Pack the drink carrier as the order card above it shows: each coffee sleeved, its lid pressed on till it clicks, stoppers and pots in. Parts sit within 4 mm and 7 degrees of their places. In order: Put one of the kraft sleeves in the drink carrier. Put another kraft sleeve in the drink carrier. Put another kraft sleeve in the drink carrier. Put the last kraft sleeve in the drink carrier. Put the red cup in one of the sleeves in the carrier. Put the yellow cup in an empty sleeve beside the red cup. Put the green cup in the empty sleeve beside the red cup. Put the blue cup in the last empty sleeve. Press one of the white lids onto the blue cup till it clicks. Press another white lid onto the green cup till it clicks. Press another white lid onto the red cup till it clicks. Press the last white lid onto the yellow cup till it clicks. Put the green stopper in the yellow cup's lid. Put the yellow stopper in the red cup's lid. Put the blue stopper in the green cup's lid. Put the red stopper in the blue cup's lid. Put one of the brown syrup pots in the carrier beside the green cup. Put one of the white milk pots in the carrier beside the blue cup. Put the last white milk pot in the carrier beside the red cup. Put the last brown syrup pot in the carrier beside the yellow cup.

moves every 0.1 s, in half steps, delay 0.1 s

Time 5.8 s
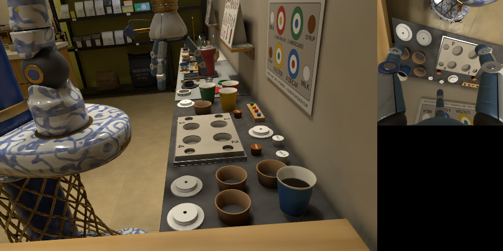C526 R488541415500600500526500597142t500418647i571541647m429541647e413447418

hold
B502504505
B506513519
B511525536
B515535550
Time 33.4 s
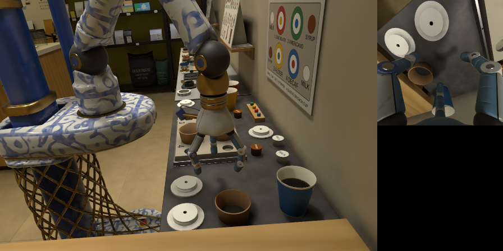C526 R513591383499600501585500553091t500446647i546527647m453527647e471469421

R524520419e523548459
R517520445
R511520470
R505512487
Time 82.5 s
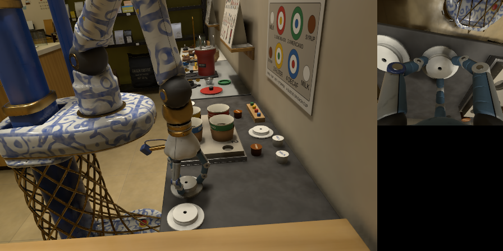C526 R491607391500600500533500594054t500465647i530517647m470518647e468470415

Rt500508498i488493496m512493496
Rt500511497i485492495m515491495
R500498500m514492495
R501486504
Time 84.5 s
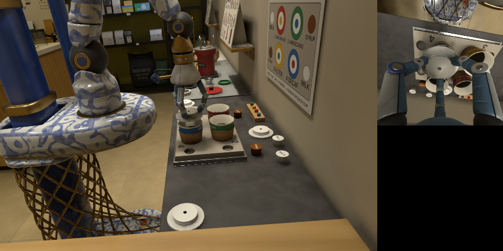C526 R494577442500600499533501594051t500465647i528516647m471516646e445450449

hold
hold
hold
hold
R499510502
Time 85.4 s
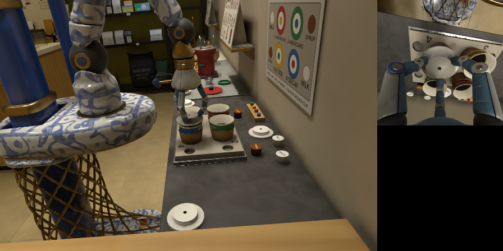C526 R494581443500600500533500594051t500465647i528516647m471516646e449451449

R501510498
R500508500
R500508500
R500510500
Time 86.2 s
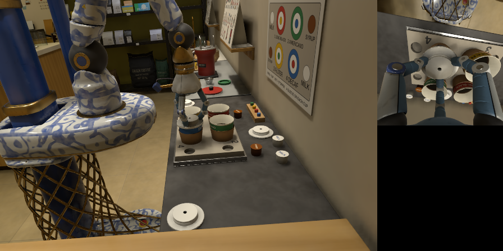C526 R494584443500600500533500594051t500465646i528516646m471517646e452452449

hold
R500514500
R500508500
R500502500
R500500500
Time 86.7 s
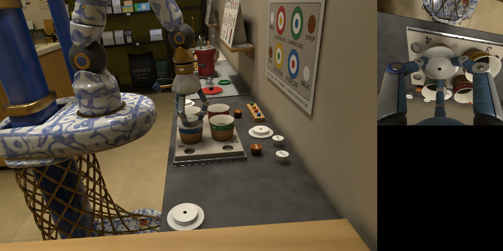C526 R494584443500600500533500594051t500465646i528516646m471517646e452452449

R499500502
hold
R500500500
hold
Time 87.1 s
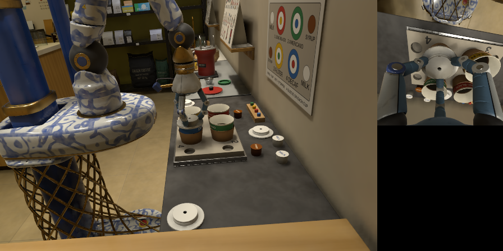C526 R494584443500600500533500594051t500465646i528516646m471517646e452452449

Rt500508498i490494497m510494497
Rt500503499i496498499m504498499
R500498500t500499500i501500500m499500500
Rt500499500i501501500m499501500
R500496500t500498500i501501500m499501500
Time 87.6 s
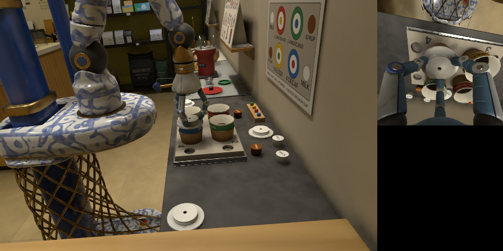C526 R494584443500600500533500594053t500464646i529517646m470517646e452452449

R500480500t500498500i502501500m498501500
R501466498t500494500i506503500m495503500
R499464491i507504500m494503500
R500470477
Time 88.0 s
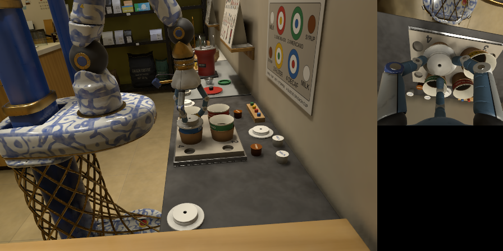C526 R494580443500600500533500594059t500461646i532518646m468519646e447451449

R498482453500502500500
R496496428500504500500
R496510409499504502500
R495522401499506502500
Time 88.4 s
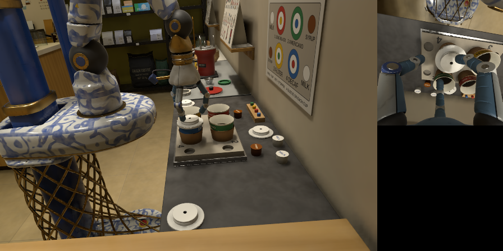C526 R494575433500600500535500594069t500457646i537521646m463521646e444450446

R494530398500506500500
R496534399498506499500e546524459
R496536399498508499500
R495538401498508499500
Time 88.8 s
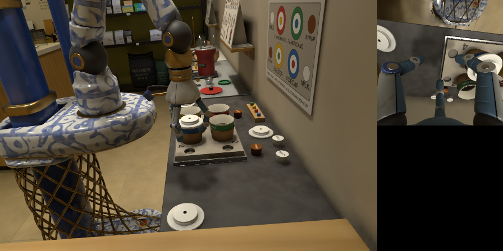C526 R493582411500600501538499592069t500457646i537521646m463521646e453454437

R495538401498506499500
R495538401498506499500
R495538401498506499500
R495538401498506499500
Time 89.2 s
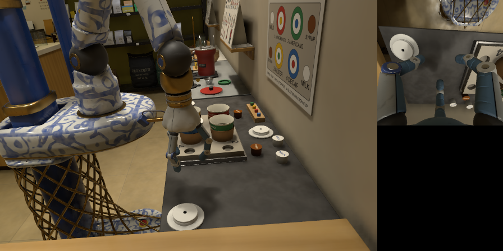C526 R492590388500600501543499590069t500457646i537521646m463521646e461461423

R495538407497506501500
R497538418
R499534442496502499500
R499526468
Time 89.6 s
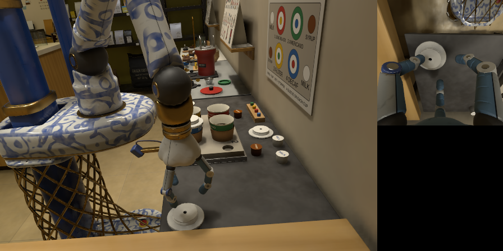C526 R491599368499600501547499588069t500457646i537521646m463521646e465472409

R500514487
hold
hold
hold
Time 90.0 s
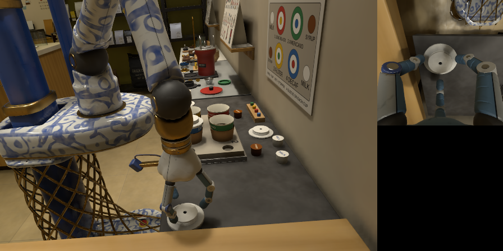C526 R491602363500600500547500588069t500457646i537521646m463521646e466475405

hold
R500512500
R501524503
R501524503
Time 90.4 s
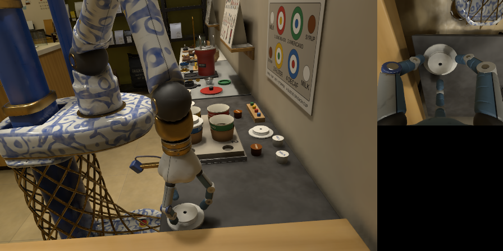C526 R491604363500600500547500588069t500457646i537521646m463521646e466476405

R500516500
R500508500
R500502500
R500500500
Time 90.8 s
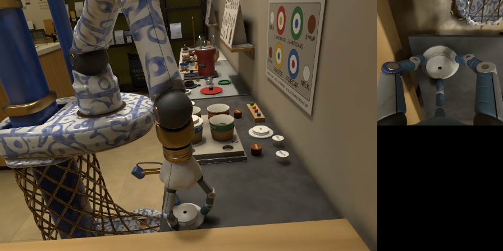C526 R492607364500600500547500588069t500457646i537521646m463521646e467478403

hold
Rt500502500i498499500m502499500
Rt500505500i496498500m504498500
hold
Rt500504500i496498500m504498500
Rt500504500i496498500m504498500
Rt500504500i496498500
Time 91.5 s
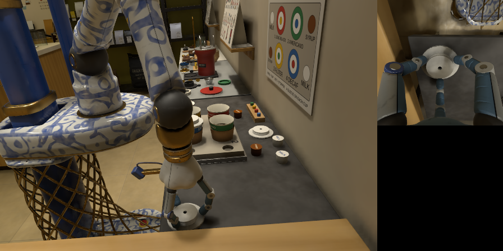C526 R492607363500600500547500588061t500462646i534519646m467519646e467478403

Rt500504500i496498500m504498500
Rt500500501i500499500m500500501
Rt500504499i495497499m505497499
Rt500508498i489494497m511494497
R500498500t500512496i485492495m514492495
R502486507e502490513
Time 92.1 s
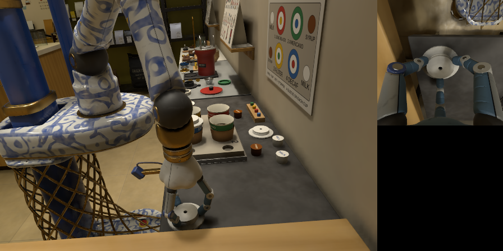C526 R492607363500600500547500588054t500465647i531518646m470518646e467478403

R506472519t500510497e500480525
R515462541500496500500i487492496e499468540
R523456561500494500500e498462552
R530456578502492501500e498460559
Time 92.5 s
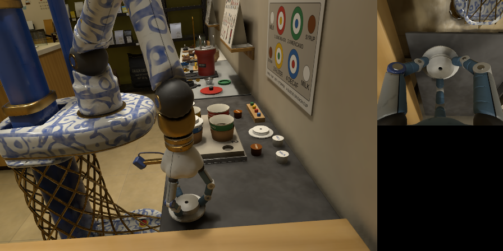C526 R493602368500600500546500589053t500466646i530518646m470517646e467473409

R533460586502492501500e498464561
R533462588502490501500e495468562
R533462588502488501500
R533462588502488501500
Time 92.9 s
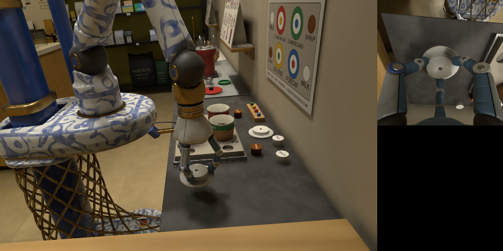C526 R500593387500600500540500592053t500466646i530518646m470517646e466465423

R534462589500490500500
R534462589500488500500
R534464590502488501500
R534466589502488501500
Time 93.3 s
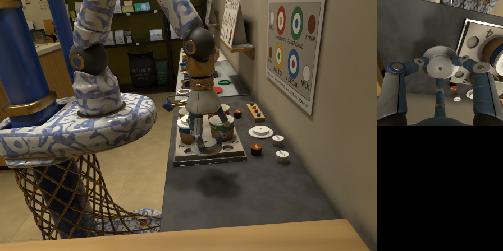C526 R507584407500600499532501595053t500466646i530518646m470517646e463459436

R534470589502490501500
R536474591502490501500
R536480591502490501500
R530488583500490500500
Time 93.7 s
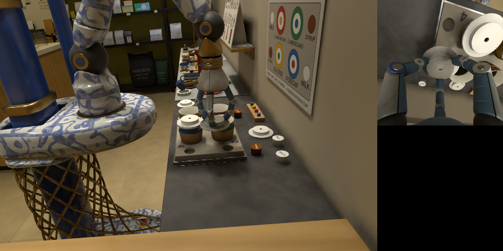C526 R515577427500600500524500597053t500466646i530518646m470517646e460457445

R526496571501494498500
R517506547503496499500m514494496
R508512524
R503510510
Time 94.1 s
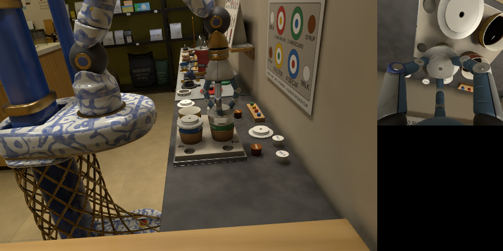C526 R520576443500600500518500598053t500466646i530518646m470517646e462457450

hold
hold
hold
hold
R501508498
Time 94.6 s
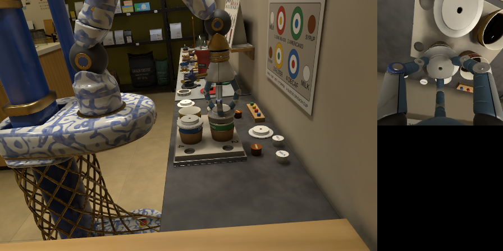C526 R520578444500600500518500598053t500466646i530517646m470517646e463458450

R499518497
R499522497
R498520499
R500514500
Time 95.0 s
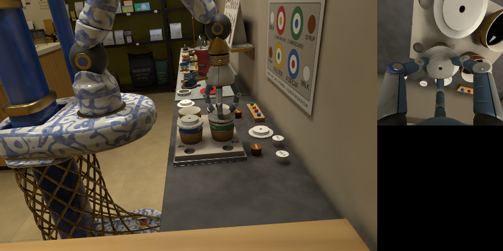C526 R520581444500600500518500598053t500466646i530517646m470517646e465459450

R500510500
R500508500
R500508500
R500508500
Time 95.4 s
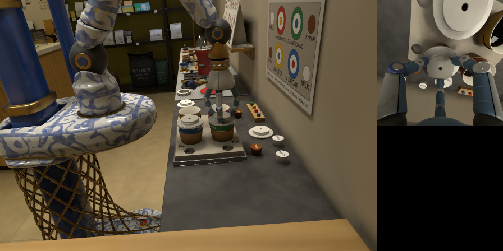C526 R520583444500600500518500598053t500466646i530517646m470517646e467460450

R500512500
R500514500
R500516500
R500518500m512492496
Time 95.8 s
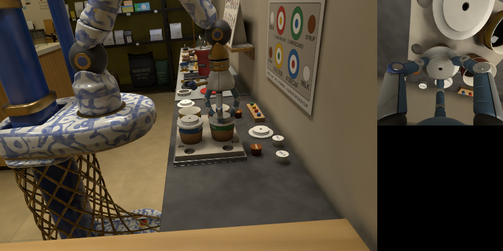C526 R520584444500600500518500598052t500466646i530517646m470517646e467460450

hold
R500510500
R500506500
R500500500
